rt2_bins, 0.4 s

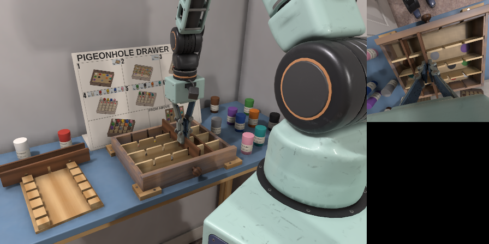R 433 -198 74, 0 0 -100, 33 95 0, 5. Camera -44 377 489, 57 -69 -44, -76 -65 2

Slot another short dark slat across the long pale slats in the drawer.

0 128 128 113 128 128 128 255
